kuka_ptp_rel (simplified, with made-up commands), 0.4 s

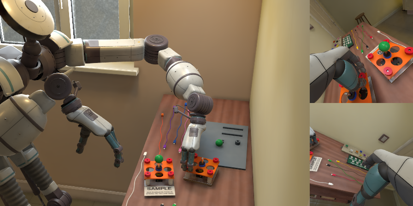R joints 83 65 -30 126 -113 98 -135, 619 -331 318, 0 0 -100, 100 0 0, 119, tips 21 -14 152, 30 130 154, 6 130 155. L joints 116 38 -103 85 118 -47 -44, 791 67 74, 0 -1 -100, -21 98 -1, 16, tips 21 -41 153, 35 -77 155, 8 -76 155. Torso joints 465. Base. Camera 1216 -1279 1059, -35 82 -45, 92 40 1

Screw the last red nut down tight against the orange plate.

R: PTP_REL {A1 -0.12, A2 0.00, A3 -0.04, A4 -0.10, A5 -0.06, A6 -0.11, A7 -0.07}
L: PTP_REL {A1 9.36, A2 -0.16, A3 -13.57, A4 8.24, A5 -17.74, A6 14.18, A7 39.35}
L: GRIP(25.2)
L: SET_thumb({thumb_x 0.5, thumb_y 8.5, thumb_z 0.4})
L: SET_index({index_x -0.6, index_y -7.3, index_z 0.4})
L: SET_middle({middle_x 0.0, middle_y -7.5, middle_z -0.4})
